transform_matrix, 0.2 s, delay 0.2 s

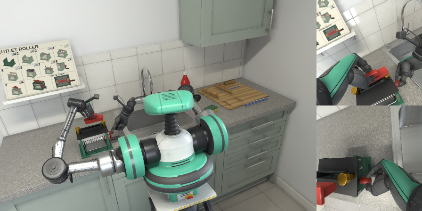R 486 239 1010, -43 74 -52, 74 -4 -67, 8, tips 10 29 124, 17 60 125, 6 45 62, -10 43 56, -22 42 51. L 479 329 1149, 22 -26 -94, -98 -4 -22, 7, tips 17 -33 124, 20 -56 126, 4 -56 125, -11 -44 118, -28 -52 110. Base. Camera -768 306 1805, 85 -26 -47, -32 -94 -7
right matrix: 0.519 0.740 -0.429 0.486 0.672 -0.043 0.739 0.239 0.528 -0.672 -0.519 1.010; gripper: 0.008; thumb: 0.010 0.029 0.124; index: 0.017 0.060 0.125; middle: 0.006 0.045 0.062; ring: -0.010 0.043 0.056; little: -0.022 0.042 0.051
left matrix: -0.019 -0.976 0.218 0.479 -0.964 -0.040 -0.261 0.329 0.264 -0.216 -0.940 1.149; gripper: 0.007; thumb: 0.017 -0.033 0.124; index: 0.020 -0.056 0.126; middle: 0.004 -0.056 0.125; ring: -0.011 -0.044 0.118; little: -0.028 -0.052 0.110
base: 0.000 0.000 0.000

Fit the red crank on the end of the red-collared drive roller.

right matrix: 0.518 0.739 -0.432 0.485 0.674 -0.042 0.737 0.240 0.527 -0.673 -0.519 1.009; gripper: 0.018; thumb: 0.012 0.022 0.124; index: 0.015 0.070 0.125; middle: 0.006 0.044 0.066; ring: -0.010 0.042 0.059; little: -0.022 0.041 0.053
left matrix: -0.002 -0.998 0.064 0.459 -0.949 -0.018 -0.314 0.352 0.314 -0.061 -0.947 1.115; gripper: 0.000; thumb: 0.019 -0.067 0.108; index: 0.019 -0.032 0.114; middle: 0.005 -0.045 0.119; ring: -0.011 -0.047 0.120
